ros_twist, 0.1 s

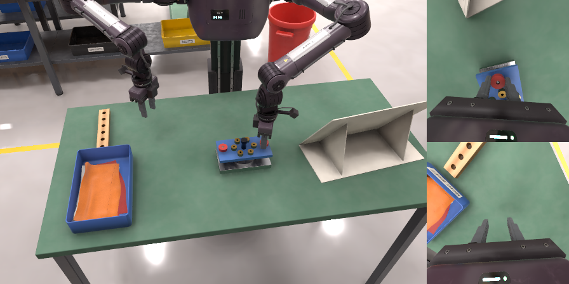R 322 -306 1020, 0 1 -100, -87 49 1, 42. L 434 110 949, 0 0 -100, 97 -24 -1, 30. Base. Camera 1329 -88 1872, -70 1 -72, 3 100 -1

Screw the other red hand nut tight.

right_twist: {linear: {x: 0.000, y: 0.000, z: 0.000}, angular: {x: 0.00, y: 0.00, z: 0.00}}
right_gripper: {position: 0.042}
left_twist: {linear: {x: 0.000, y: 0.000, z: 0.000}, angular: {x: 0.00, y: 0.00, z: -1.35}}
left_gripper: {position: 0.000}
cmd_vel: {linear: {x: 0.000, y: 0.000}, angular: {z: 0.00}}
